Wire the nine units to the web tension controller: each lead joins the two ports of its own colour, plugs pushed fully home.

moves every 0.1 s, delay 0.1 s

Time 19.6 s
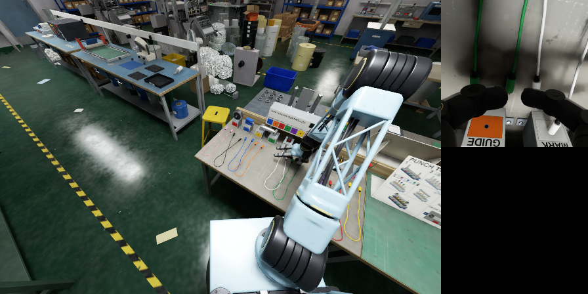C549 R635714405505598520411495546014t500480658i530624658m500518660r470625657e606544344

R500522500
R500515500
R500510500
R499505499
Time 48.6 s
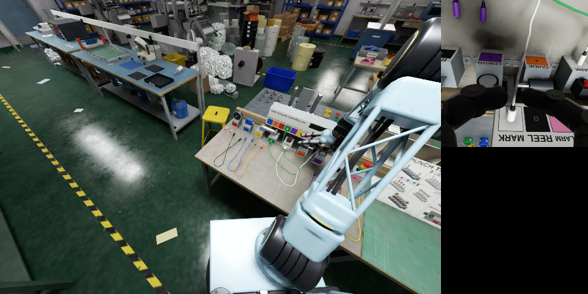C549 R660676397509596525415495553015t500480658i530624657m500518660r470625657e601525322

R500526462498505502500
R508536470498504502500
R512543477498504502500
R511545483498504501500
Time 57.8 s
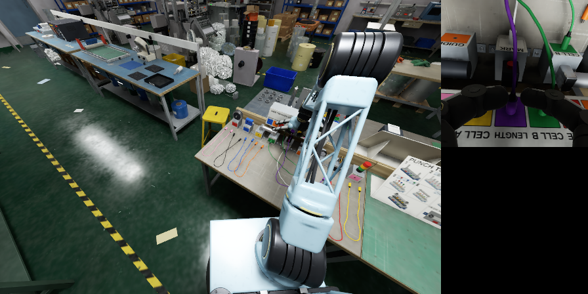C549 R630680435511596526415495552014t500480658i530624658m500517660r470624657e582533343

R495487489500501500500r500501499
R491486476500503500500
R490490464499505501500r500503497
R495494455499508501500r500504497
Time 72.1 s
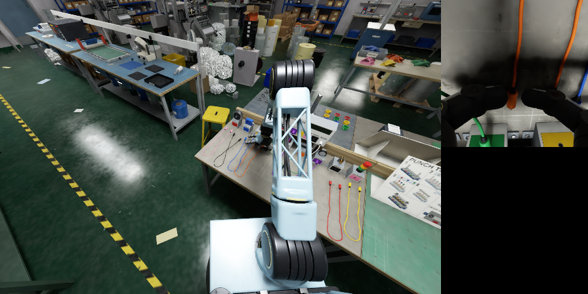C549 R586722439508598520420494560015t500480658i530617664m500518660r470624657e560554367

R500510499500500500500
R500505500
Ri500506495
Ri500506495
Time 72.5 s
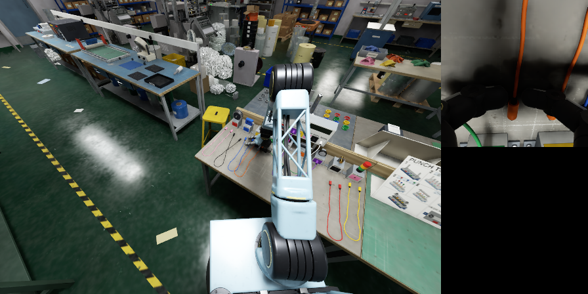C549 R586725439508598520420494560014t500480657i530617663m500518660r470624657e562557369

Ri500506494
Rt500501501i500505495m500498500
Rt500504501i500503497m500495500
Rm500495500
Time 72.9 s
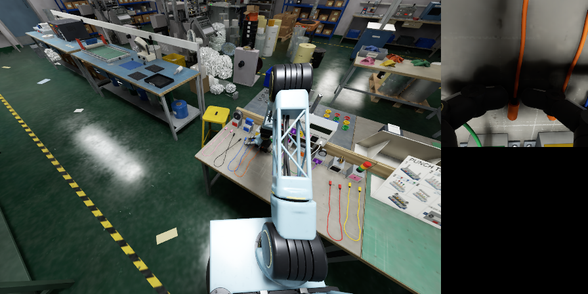C549 R586725439508598520420494560013t500481657i530621661m500517660r470624657e561557369

Rt500504501m500495500
Rt500504500m500495500
Rm500495500
Rt500504500m500495500
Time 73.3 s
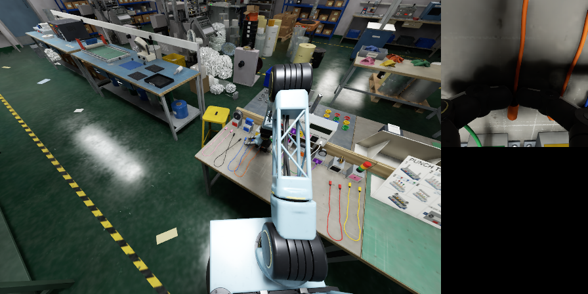C549 R586725439508598520420495560002t500486658i530621660m500511660r470624657e561557369

Rm500495500
Rt500500499m500497499
Rt500503498i500501499m500494496r500496503
R500500499i500499501m500494496r500493506
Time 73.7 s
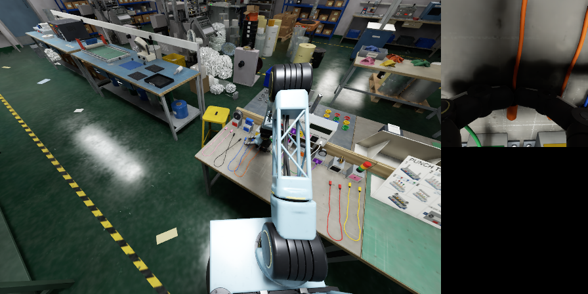C549 R586725439508598520420494560000t500486658i530621660m500509661r470624657e561557369

R498493496i500498502m500494497r500493506
R495484493i500498502r500494505
R493472490500499500500i500497503r500492506e488477484
R492463488t500503499i500496503r500492506e486471478
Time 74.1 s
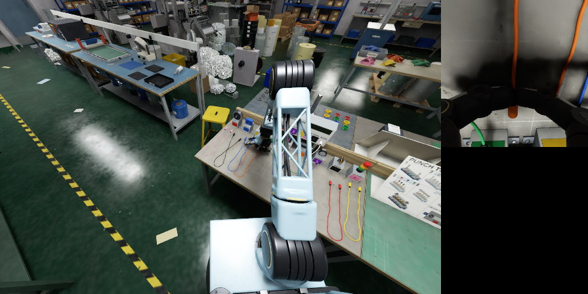C549 R584721437508598520420494559000t500487658i530618663m500508660r470616664e560555367

R492455487501498499500i500496503r500492505
R493450487501498499500i500495503r500494504
R497447490501498499500
R503447495500498499500i500497502r500497501
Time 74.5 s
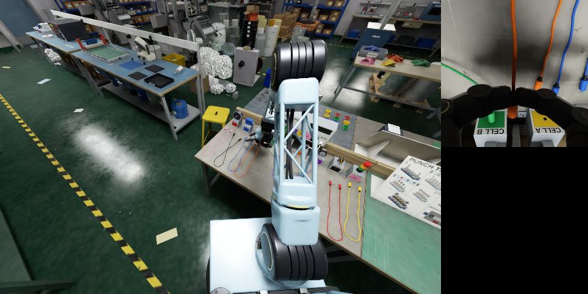C549 R581701431508597522418494557000t500487658i530612667m500508661r470608670e555540355

R514454507500497499500i500496502r500499500
R525463520501497499500i500497502r500502499
R533475528501497499500i500499501r500504498
R533484529i500501499
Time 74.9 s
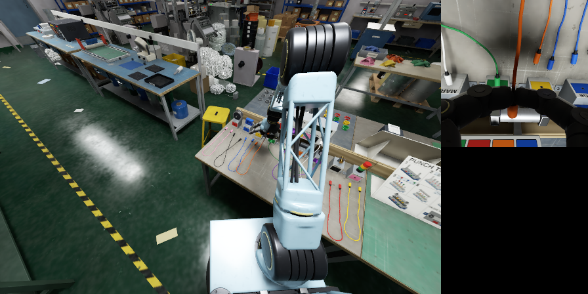C549 R588683436509597524416494553000t500487658i530608669m500508661r470607670e556531345

R526494525
R517500520i500498501r500498501
R508501511i500496503r500496502
Ri500495503r500495503
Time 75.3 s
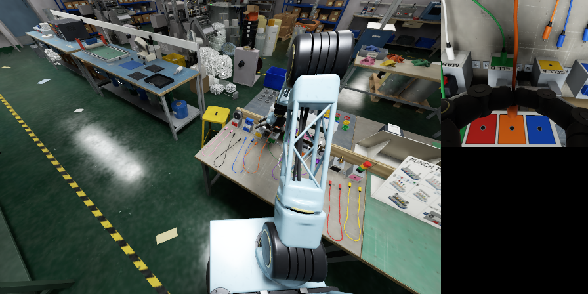C549 R598681446509597524415495552000t500487658i530608669m500508661r470608670e563534348

hold
R500500500
Ri500499501r500498501
R501500502501500499500r500499500
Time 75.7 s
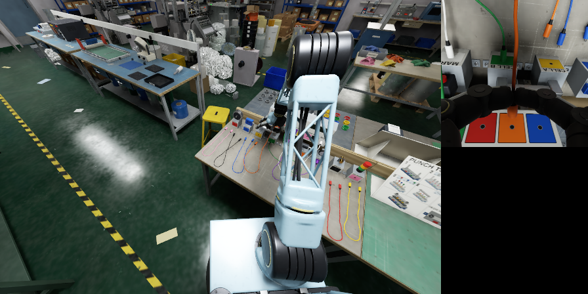C549 R598681446509597524415495552000t500487658i530604672m500508661r470603672e563535349

R503499505502500499500i500501499r500501499
R505499508502500499500i500502499r500503498
R506499509i500503498
R505500508r500503499e499505505
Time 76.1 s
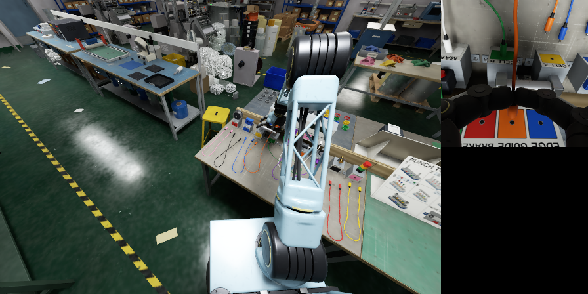C549 R600680449510596526415495552000t500487658i530605671m500508661r470604671e563535350

R504500506
R503500505i500501499
R502500504
R501500505
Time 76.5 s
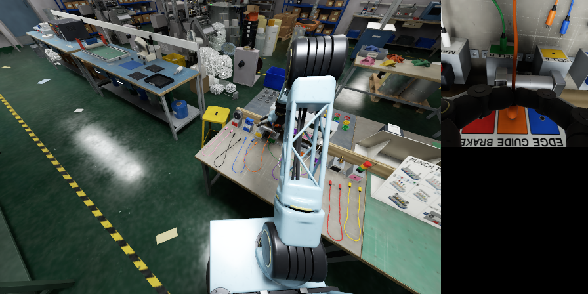C549 R601680451510596526415495552000t500487658i530606670m500508661r470607670e563537351

R500499506r500500499
R501498507i500501500
R503498507t500504498m500493496
R505499508i500499500m500492496
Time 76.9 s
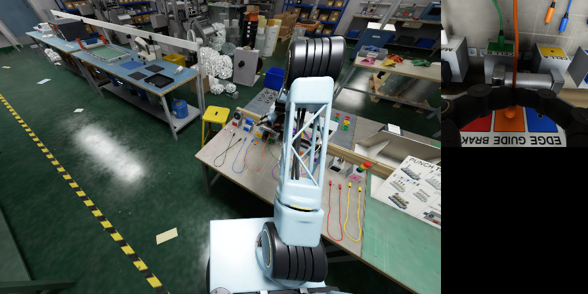C549 R601680453510596526415495552000t500487658i530608670m500508661r470606670e563538353

R507499509t500505497m500492495r500500501
R507499509i500499500m500491495
Rt500506496m500490495r500499501
Rt500507496m500490495
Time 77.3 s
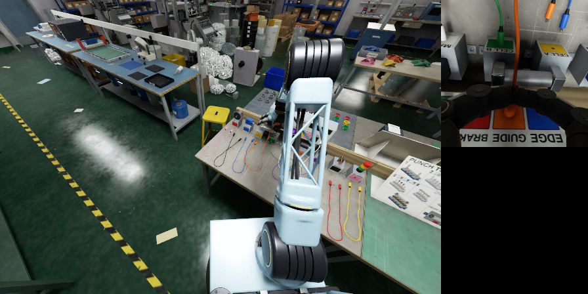C549 R602680455510596526415495552000t500486659i530606670m500508660r470607670e564539354

Ri500499501m500489494
Rt500508495i500498502r500498501
R504498505t500509495i500497502m500488493r500497501
Ri500497502m500487493r500497502
R503499504t500506496i500502499m500491495r500502499
R502499502t500501498i500512492m500500498r500513492
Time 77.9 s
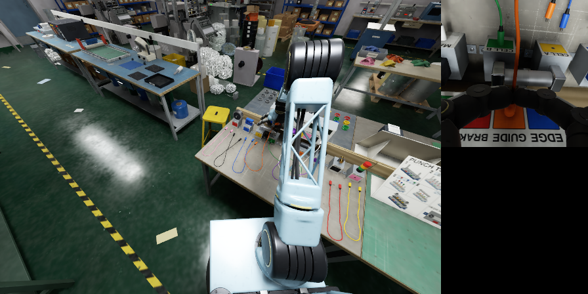C549 R602680455510596526415495552000t500486659i530604672m500508660r470604672e564539354

R501499500t500496499i500516489m500508500r500516489
R500499499t500495499i500516489m500510500r500516489
R499500499t500494500i500511491m500509501r500511491
R499500499t500497501m500504501
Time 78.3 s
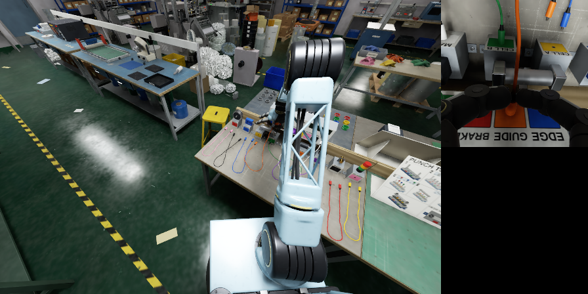C549 R602680454510596526415494552007t500483658i530618662m500514659r470619662e564539353

R498495497t500499500i500503497
R495488492r500503497
R487485483499499500500
R478489474499498501500
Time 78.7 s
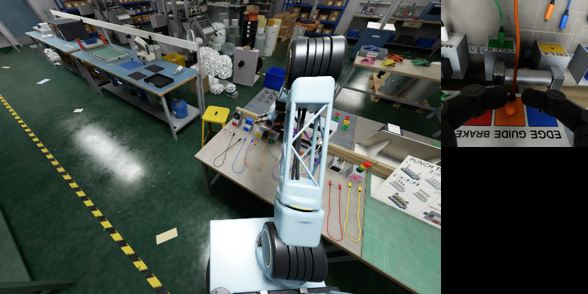C549 R601678453510596526415494552014t500480658i530624657m500518660r470622659e563537351

R468498472498497501500
R463508475497496501500
R461521486497496501500
R464532498497497502500
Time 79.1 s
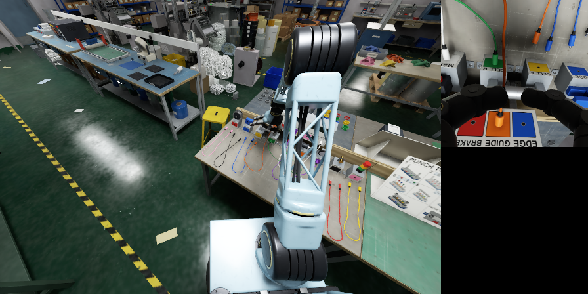C549 R589677442508597525413495549014t500480658i530624657m500518660r470622659e558530344

R469539507497497502500e489522525
R475543512498497501500
R484544513499498501500
R492544513
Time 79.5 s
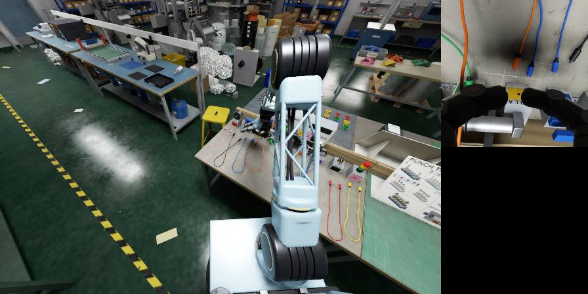C549 R575692443505598521411495545014t500480658i530624657m500518660r470622659e554538353

R499536512500499501500
R502526509
R503513504
hold
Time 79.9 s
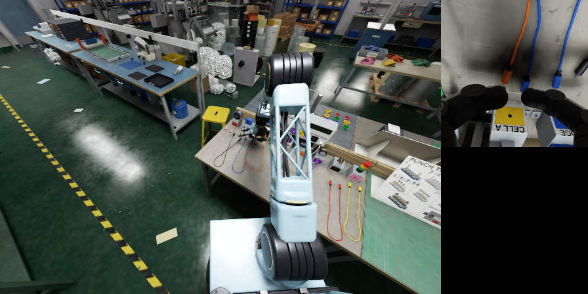C549 R574708448504598520410495544014t500480658i530624657m500518660r470622659e555549363

Rr500504496
R500499500
hold
hold
R500506500
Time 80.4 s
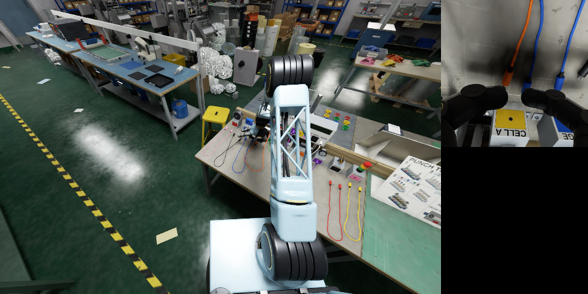C549 R574709449504598521410494544014t500480658i530624657m500518660r470622659e556550364

R500514500
R500524499
R501529499
R501527499500499500500
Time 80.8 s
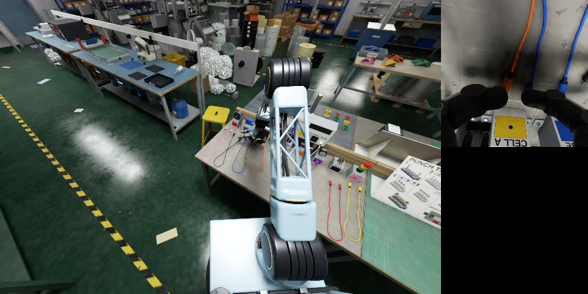C549 R574716448504598521410494544014t500480658i530624657m500518660r470622659e557556368

R501521499
R500515499
R499510500
R499505500
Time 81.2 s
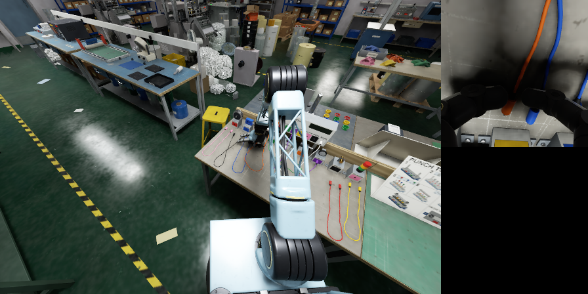C549 R574725448504598521410494543014t500480658i530624657m500518660r470622659e558560371

hold
hold
hold
Rt500503501m500496500r500503498
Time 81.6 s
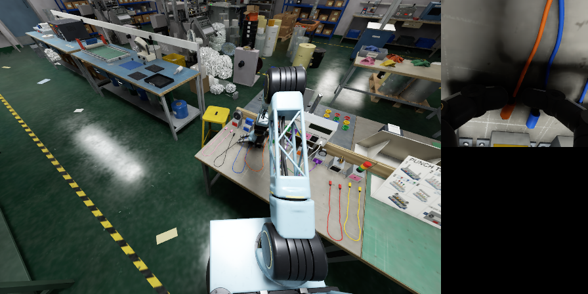C549 R574725448504598521410494543014t500481657i530624657m500518660r470622659e558561371

Rt500504501m500495500
Rm500495500
Rt500504501m500495500
Rm500495500
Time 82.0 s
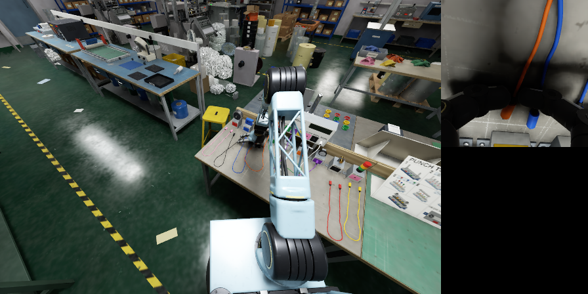C549 R574725448504598521410494543006t500484657i530624657m500513660r470624657e558560371

Rt500503501m500495500
Rt500501500m500494499
Rt500499500m500499499
R500502500t500502499i500498502m500495497r500498502
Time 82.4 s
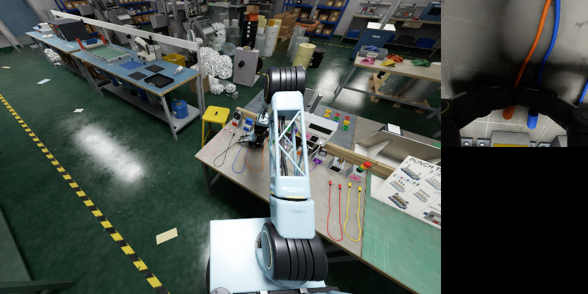C549 R574725448504598521410494543000t500486658i530624657m500509661r470625657e558560371

Rt500505497i500495504m500492495r500493506
Rt500505498i500493506r500493506
Ri500492506m500492496r500492506
R499497497t500505498i500492506r500492506
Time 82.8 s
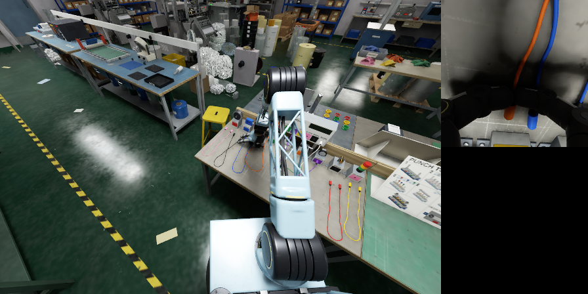C549 R574725448504598521410494543000t500486657i530619661m500509660r470619662e558561371

R497489493t500503499i500492506m500495497r500492506
R498478488r500492505
R500468485501501500500i500494504e493472481
R504462480i500494504r500496503e496466475
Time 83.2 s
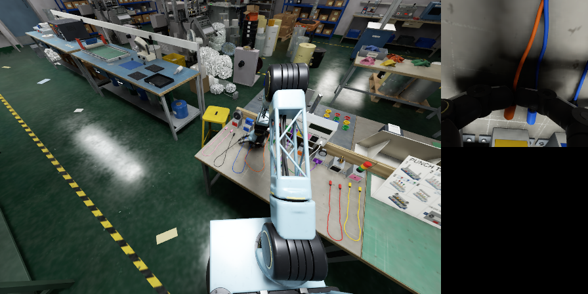C549 R574719445504598521410494543000t500486658i530611667m500509660r470609669e557553366

R508456477501501500500i500493504r500496502
R513454474501502500500i500494503r500495503
R516455472500502501500i500496502r500497502
R522461470500502501500i500499501
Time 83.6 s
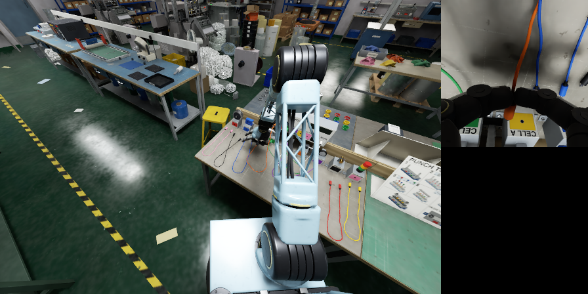C549 R576703436504597523411493545000t500486658i530604671m500509660r470604672e558540355

R530469468501502501500i500502499r500501499
R536479467501502501500i500503498r500503498
R541489467i500504498r500504497
R544496467500502500500i500504498r500504497
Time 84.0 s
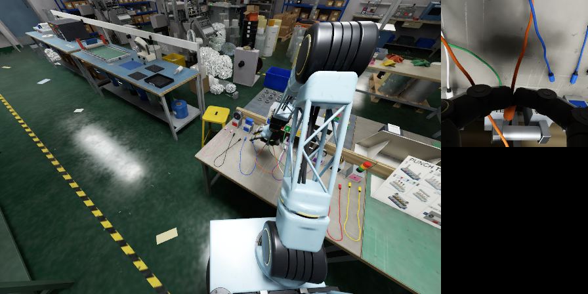C549 R588689423503597525412491547000t500486658i530604671m500509660r470604671e567528341

R545499468501502500500i500502499r500502499
R544500469501502501500e531495482
R543500470i500497502r500497502
R541501471500502500500i500496502r500495503
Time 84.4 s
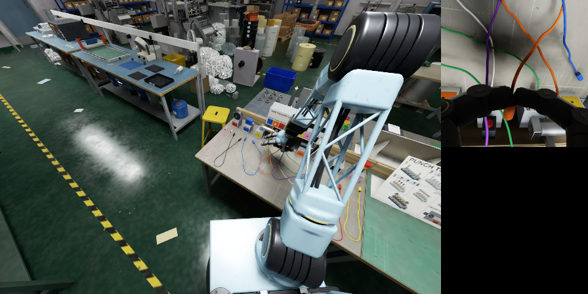C549 R607688409503596526413490549000t500486658i530608669m500509660r470608669e581524332

R540502471501502500500i500495503r500495503
R540504473
R541513478501501501500
R540525486500502501500
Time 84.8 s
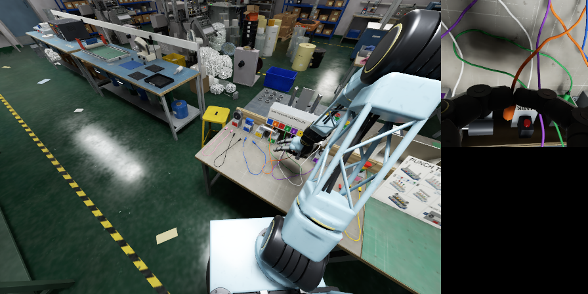C549 R626689396503596527415489551000t500486658i530603672m500509660r470603672e599525323

R532537499r500499500
R522544510
R516546516
R515541519501500499500r500501500
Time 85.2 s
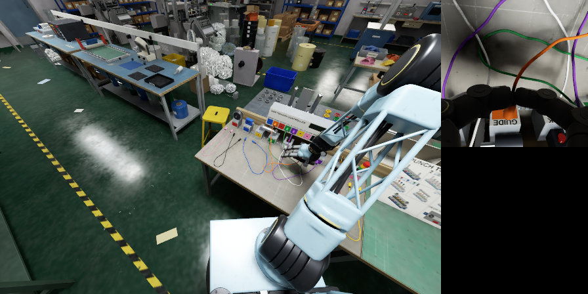C549 R638703396503596527415488552000t500486658i530602673m500509660r470602673e612534327

R513528519i500502499r500502499
R510515516i500503498r500503498
R506505510i500504497r500504498
Ri500504497r500504498
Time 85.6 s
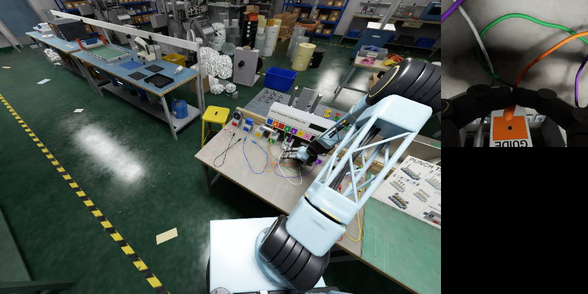C549 R644716404503596528415488552000t500486658i530604672m500509660r470605671e620547336

Ri500502499r500501500
Ri500499501r500497501
Ri500497502r500497502
R501499504499498501500i500498501r500498501
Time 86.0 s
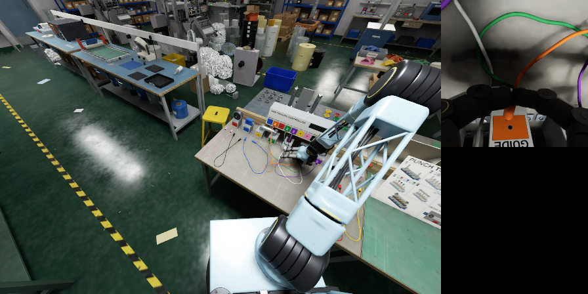C549 R644716404503596528415488552000t500486658i530607670m500509660r470607670e620547336

R502499508497495502500
R504499509497495502500i500502499r500501499e494504509
R504499509498497501500e494504509
R504499508i500502499r500502499e497503506
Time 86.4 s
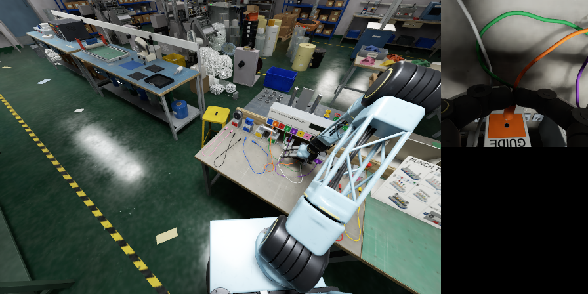C549 R645716406500597525413487548000t500486658i530605671m500509660r470605671e619548338

R505500506499500500500e500503504
R504500506e500503503
R503499505e500502502
R503499505e500502502
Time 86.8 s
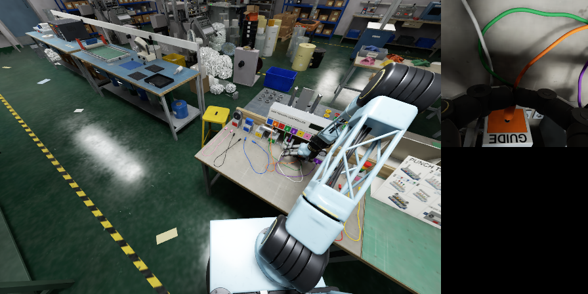C549 R647716410499597524413488547000t500486658i530607670m500509660r470607670e618549340

R503499506e500502503
R503499507e499502503
R505499507i500501499e499502503
R506499508i500502499r500501499
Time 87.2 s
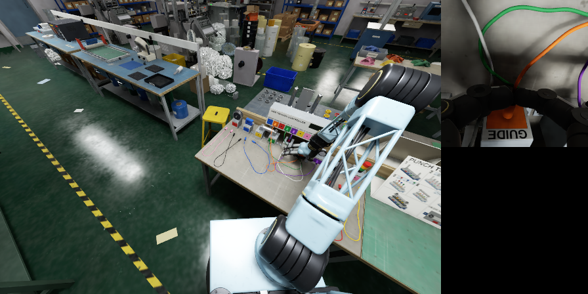C549 R648716412499597524413488547000t500486658i530607670m500509660r470607670e618550341

R506498508i500503498r500503498
R505499507i500504498r500504497
Ri500504498r500504497
Ri500503498r500504498
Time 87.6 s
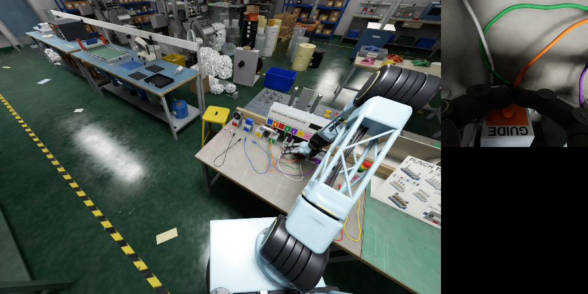C549 R649716413499597524413488547000t500486658i530610668m500509660r470610668e618551342

Ri500502498r500503498
Ri500502498
R503498505
R502498503t500501498i500504497m500498498r500504497
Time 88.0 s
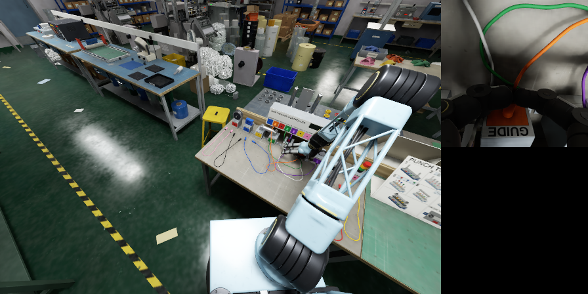C549 R649716413499597524413488547000t500486658i530613666m500509660r470613666e618551342

R501499502t500498499i500507494m500504500r500508494
R500499500t500495499i500510492m500508500r500510492
Rt500495500m500509501r500508493
R500499499t500495500r500505496
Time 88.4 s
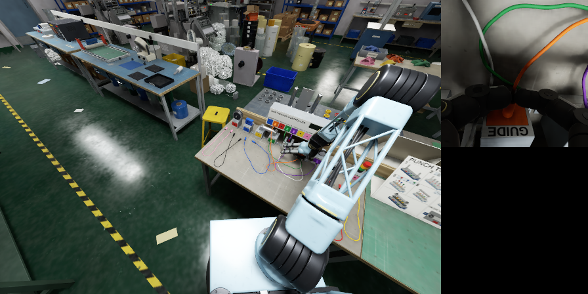C549 R648716413499597524413488547005t500484658i530620660m500512659r470620661e618551342

R499499499
R498493496m500501500
R495485492500499500500t500500501
R490475486500495500500
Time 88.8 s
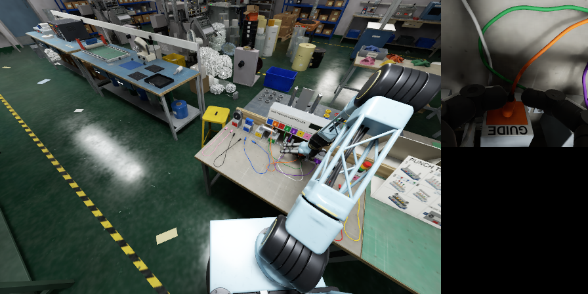C549 R648715412499597524413488547015t500479657i530624657m500518660r470625657e617549341

R484469481500490499500t500501500
R480464478500487499500
R477463478500486499500
R472465484499484500500
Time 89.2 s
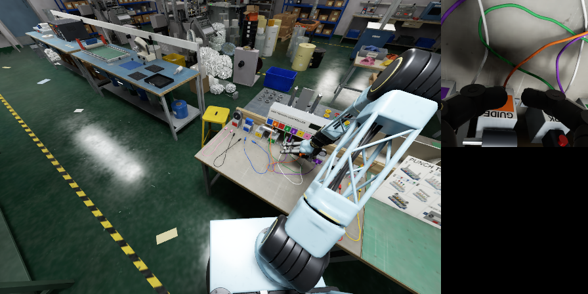C549 R642702405498597524407489536015t500480658i530624657m500518660r470625657e614538331

R465470493499483500500
R460479508499483499500e479486495
R458488520500483499500e480494508
R457496528500484499500e484501515
